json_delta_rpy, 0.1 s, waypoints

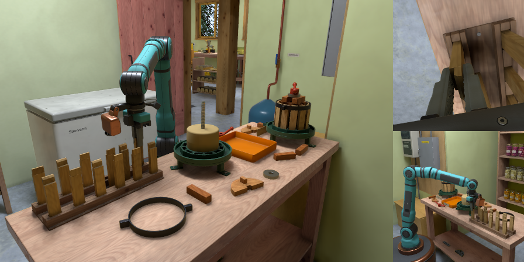R 699 0 124, 0 0 -100, 64 77 0, 13. Base. Camera 1661 273 500, -95 -5 -32, -6 100 0

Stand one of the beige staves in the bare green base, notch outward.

{"arm": {"position": {"x": 0.1, "y": 0.2, "z": 12.7}, "rotation": {"roll": 0.1, "pitch": -0.3, "yaw": 0.3}, "grip": 0.00}}
